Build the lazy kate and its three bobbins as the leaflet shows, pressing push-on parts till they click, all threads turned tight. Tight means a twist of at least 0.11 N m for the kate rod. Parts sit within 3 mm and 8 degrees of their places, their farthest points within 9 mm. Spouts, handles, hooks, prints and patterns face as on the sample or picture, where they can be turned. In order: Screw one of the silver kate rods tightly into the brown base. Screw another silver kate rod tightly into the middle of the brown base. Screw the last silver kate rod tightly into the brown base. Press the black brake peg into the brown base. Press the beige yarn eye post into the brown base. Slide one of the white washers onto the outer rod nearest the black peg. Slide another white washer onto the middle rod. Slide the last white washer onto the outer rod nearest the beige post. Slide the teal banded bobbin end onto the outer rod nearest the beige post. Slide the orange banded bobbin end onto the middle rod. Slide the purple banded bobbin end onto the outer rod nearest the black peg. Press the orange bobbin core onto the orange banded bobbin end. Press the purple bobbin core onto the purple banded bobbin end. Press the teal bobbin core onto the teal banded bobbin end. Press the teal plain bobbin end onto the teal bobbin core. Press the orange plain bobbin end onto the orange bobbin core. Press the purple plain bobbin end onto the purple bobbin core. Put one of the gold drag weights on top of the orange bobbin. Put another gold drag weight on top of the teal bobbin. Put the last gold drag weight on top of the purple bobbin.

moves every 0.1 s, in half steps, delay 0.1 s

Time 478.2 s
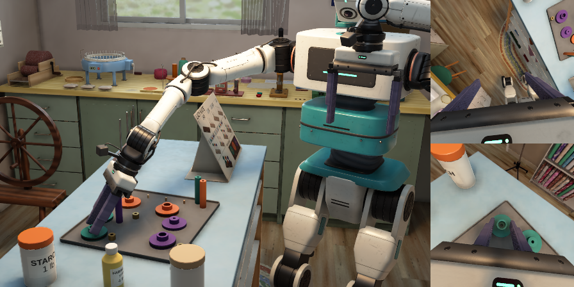C519 R419660541452585479460500592044e483575617 L582582521500600500418500557128e655528514

R500500500500500500460
R500500500500500500460
R500500500500500500460
hold
R500500500500500500467
hold
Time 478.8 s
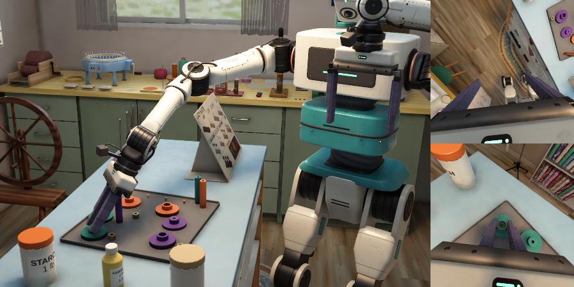C519 R419660541452585479460500592029e483575617 L582582521500600500418500557128e655528514

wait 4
R499482502
R500462506
R496442522
R492432542
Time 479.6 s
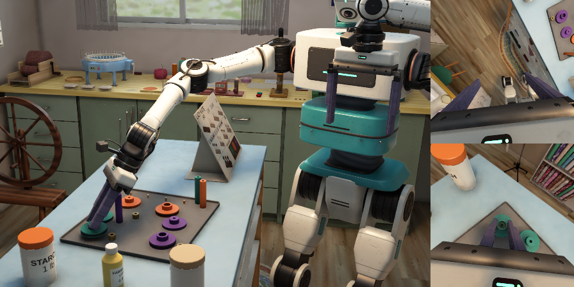C519 R419656541452585478460500591029e482572619 L582583521500600500418500557128e655528514

R489440566500502500500
R486456586500504500500
R486466595501504498500
R485470597501504498500
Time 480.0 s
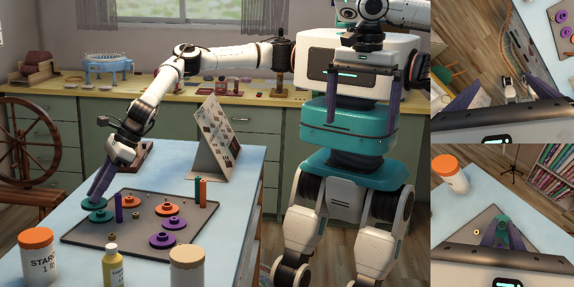C519 R417643555451584479461500592029e475563636 L582583521500600500418500557128e655528514

R486470599502504501500e495478594
R487468597502504501500e500480589
R489470596501504498500
R491470599501504498500
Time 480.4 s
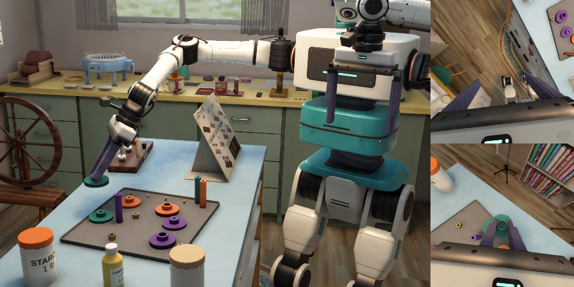C519 R414636577450584481464500593029e474558657 L582582521500600500418500557128e655528514

R493468599500504500500
R493468597500506500500
R494468595
R496466596501504498500
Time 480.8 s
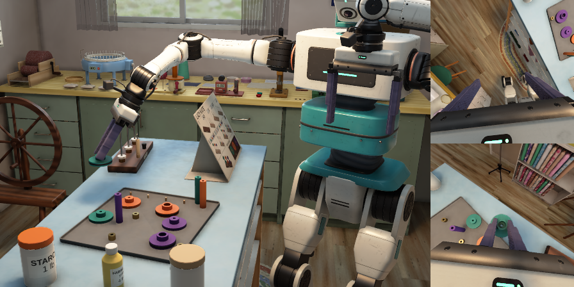C519 R412629599450585482467500594029e478559678 L582583522500600500418500557128e655528514

R498464597500504500500
R500464596502504501500
R500464596502504501500
R500466596500504500500
